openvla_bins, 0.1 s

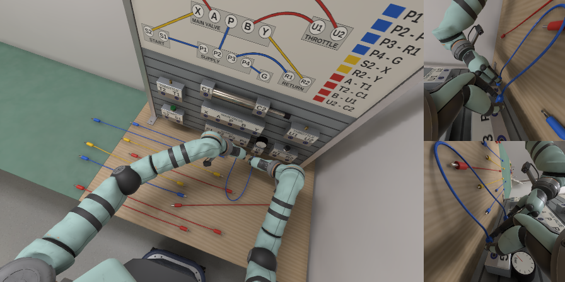R 179 84 839, 2 -9 100, -92 -38 -1, 2, tips 12 29 105, 15 50 106, 5 38 53. L 113 47 823, 17 -3 98, -94 -29 16, 3, tips 12 -28 105, 13 -49 105, 6 -38 53. Base. Camera 809, 11 -49 -86

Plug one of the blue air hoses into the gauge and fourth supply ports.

128 128 128 128 128 128 0 128 127 128 128 130 129 128 128 128 128 128 128 128 128 128 0 128 130 129 128 126 129 128 128 128 128 128 128
